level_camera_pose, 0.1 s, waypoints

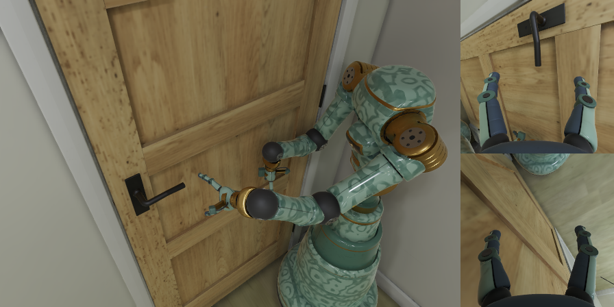R 131 854 758, 0 100 0, 11 0 -99, 83, tips 0 -50 96, 0 49 97. L -66 597 507, -75 42 50, -14 -85 51, 83, tips 0 50 96, 0 -49 97. Camera 1668, 0 67 74, 100 1 0
R533713440500600500511500401083t500500500i500500500 L483649377425542550486415551083t500500500i500500500

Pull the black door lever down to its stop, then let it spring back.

done
